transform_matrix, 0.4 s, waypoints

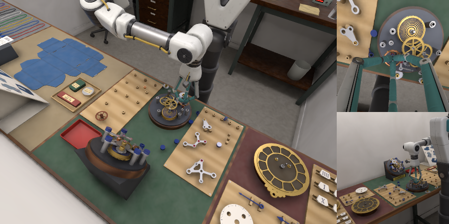R 303 10 939, 0 0 -100, -30 -95 0, 2, tips 0 -7 199, 6 3 199, -6 4 199. Camera 827 175 1547, -56 -25 -79, -50 86 8
matrix: 0.955 -0.298 -0.001 0.303 -0.298 -0.955 -0.001 0.010 0.000 0.001 -1.000 0.939; gripper: 0.002; thumb: 0.000 -0.007 0.199; index: 0.006 0.003 0.199; middle: -0.006 0.004 0.199

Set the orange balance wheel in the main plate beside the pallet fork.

matrix: 0.955 -0.297 -0.016 0.304 -0.298 -0.955 -0.012 0.012 -0.012 0.016 -1.000 0.931; gripper: 0.000; thumb: 0.000 0.002 0.197; index: -0.004 -0.002 0.194; middle: 0.004 -0.003 0.194
